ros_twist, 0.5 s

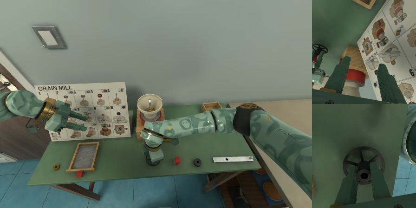R 346 -10 848, -2 1 -100, -97 -25 1, 21. L 454 282 985, 15 -58 -80, 97 25 0, 44. Base. Camera 125 -5 1438, 68 -5 -73, -7 -100 0

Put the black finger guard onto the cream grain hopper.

right_twist: {linear: {x: 0.057, y: 0.000, z: 0.252}, angular: {x: -0.01, y: -0.01, z: 0.02}}
right_gripper: {position: 0.001}
left_twist: {linear: {x: 0.000, y: 0.000, z: 0.000}, angular: {x: 0.00, y: 0.00, z: 0.00}}
left_gripper: {position: 0.044}
cmd_vel: {linear: {x: 0.000, y: 0.000}, angular: {z: 0.000}}
